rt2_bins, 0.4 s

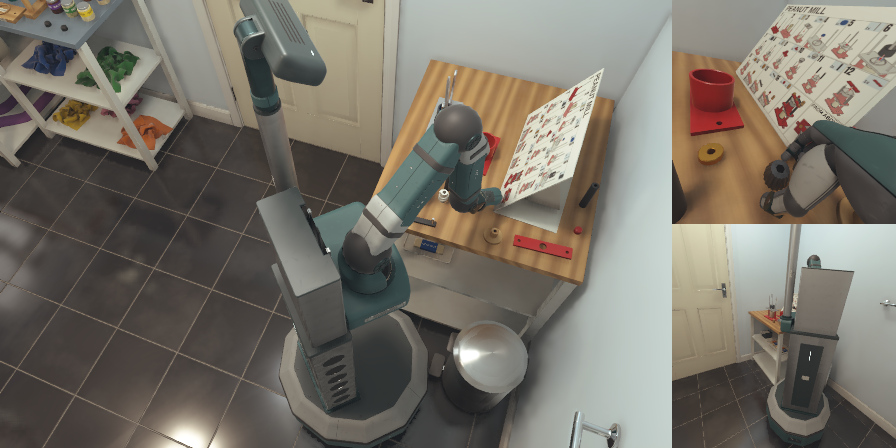R 507 138 775, 8 35 -93, 98 -21 0, 33, tips 15 14 124, 15 80 126, 6 43 74. Base. Camera -174 -508 2125, 16 49 -86, 92 -40 -6

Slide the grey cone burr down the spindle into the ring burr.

0 128 127 128 128 128 128 189 128 133 128 128 122 128 128 128 128 128 128 128
